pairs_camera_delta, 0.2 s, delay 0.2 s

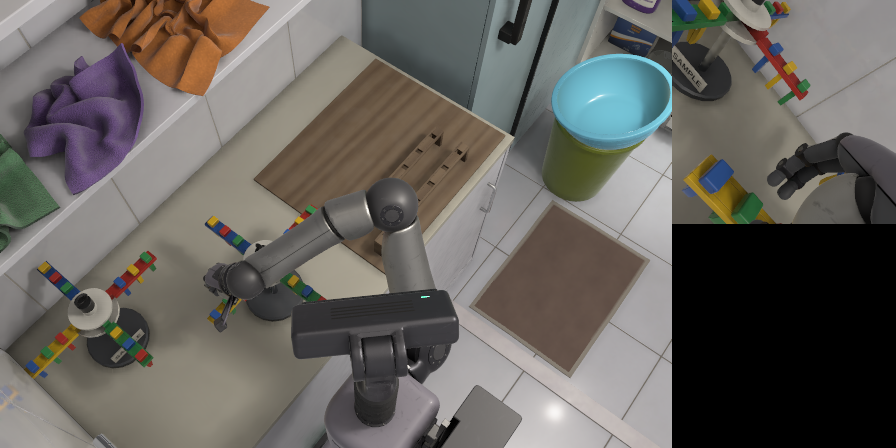R -226 146 1390, 9 50 86, -77 -52 38, 28, tips 13 19 104, 20 59 105, 6 59 105, -8 34 55. Base. Camera 2282, -4 -47 -88

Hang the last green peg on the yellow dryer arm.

position x=-8 y=-28 z=-46 rotation rx=+0.6 ry=-1.1 rz=+0.6 grip=+36 thumb thumb_x=+0 thumb_y=-20 thumb_z=+0 index index_x=+0 index_y=+20 index_z=+0 middle middle_x=+0 middle_y=+20 middle_z=+0 ring ring_x=+0 ring_y=+0 ring_z=+0
